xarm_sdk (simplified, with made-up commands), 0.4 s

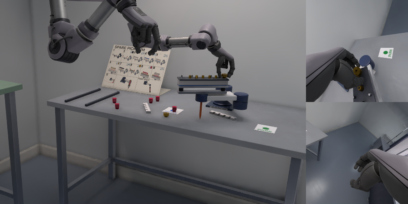R 480 -321 408, 1 0 -100, 100 -1 1, 32, tips 15 23 124, 23 71 125, 5 71 125, -11 40 66, -27 37 59. L 577 315 230, 0 -1 -100, -65 -76 1, 32, tips 15 -24 124, 23 -71 125, 5 -71 125, -11 -40 65, -27 -38 59. Base. Camera 1003 -1310 564, -42 86 -28, 89 45 3
right.set_servo_cartesian([479.8, -320.6, 408.3, 179.7, -0.2, 89.6])
right.set_gripper_position(287)
right.move_thumb(14.9, 23.3, 123.9)
right.move_index(22.6, 70.9, 124.8)
right.move_middle(5.0, 70.6, 125.0)
right.move_ring(-11.3, 39.9, 65.8)
right.move_little(-27.0, 37.3, 59.2)
left.set_servo_cartesian([577.0, 315.1, 229.7, 179.7, -0.6, -40.7])
left.set_gripper_position(282)
left.move_thumb(15.3, -23.7, 124.2)
left.move_index(22.6, -70.5, 125.0)
left.move_middle(5.0, -70.7, 125.3)
left.move_ring(-11.3, -40.2, 65.5)
left.move_little(-27.1, -38.1, 58.9)
base.move(0.0, 0.0, 0.0)

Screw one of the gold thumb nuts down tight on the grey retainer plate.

right.set_servo_cartesian([479.9, -320.4, 408.3, 179.7, -0.3, 89.6])
right.move_thumb(14.9, 22.8, 123.9)
right.move_index(22.8, 70.1, 124.8)
right.move_middle(5.0, 70.8, 125.0)
right.move_ring(-11.5, 40.5, 65.2)
right.move_little(-27.1, 37.5, 59.1)
left.set_servo_cartesian([579.1, 316.7, 230.2, 179.6, -0.2, 5.3])
left.set_gripper_position(255)
left.move_thumb(15.3, -26.2, 124.2)
left.move_index(22.5, -68.5, 125.0)
left.move_middle(5.0, -67.2, 125.3)
left.move_ring(-11.4, -40.4, 65.6)
left.move_little(-27.2, -38.1, 58.6)
base.move(-0.1, -0.1, 0.0)
